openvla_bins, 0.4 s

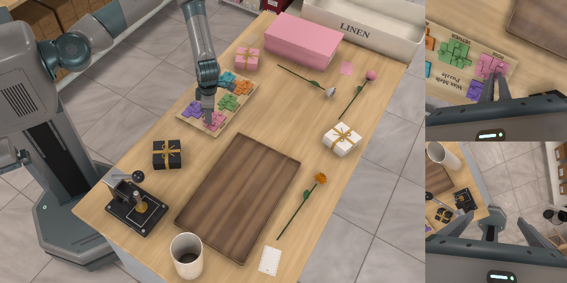R -452 126 815, 0 57 82, -89 37 -26, 128. L -16 -89 1404, 0 57 82, -3 82 -57, 12. Base. Camera 1142, 0 -57 -82

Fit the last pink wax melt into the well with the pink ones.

128 128 128 128 128 128 255 128 130 132 128 128 128 13 128 128 128
